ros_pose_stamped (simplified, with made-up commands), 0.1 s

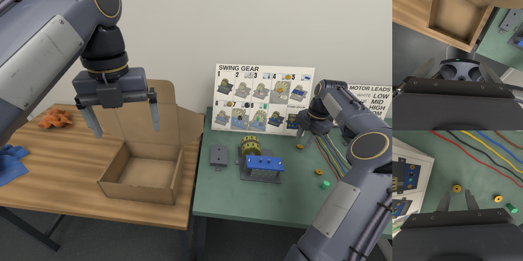R 492 -537 47, 0 1 -100, -97 -25 0, 37. L 369 76 300, 0 0 -100, 0 -100 0, 110. Base. Camera 57 -17 535, 76 -13 -64, -18 -98 0
right_pose: {position: {x: 0.4922, y: -0.5371, z: 0.0468}, orientation: {x: -0.790, y: 0.613, z: 0.004, w: 0.004}}
right_gripper: {position: 0.0370}
left_pose: {position: {x: 0.3693, y: 0.0764, z: 0.3000}, orientation: {x: -1.000, y: 0.000, z: 0.000, w: 0.001}}
left_gripper: {position: 0.1100}
base: {forward: 0.0000, left: 0.0000, turn_left: 0.000}

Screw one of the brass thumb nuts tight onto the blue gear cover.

right_pose: {position: {x: 0.4940, y: -0.5391, z: 0.0395}, orientation: {x: -0.791, y: 0.612, z: 0.003, w: 0.002}}
left_pose: {position: {x: 0.3692, y: 0.0769, z: 0.3000}, orientation: {x: -1.000, y: 0.000, z: 0.000, w: 0.000}}
base: {forward: -0.0001, left: 0.0001, turn_left: 0.000}
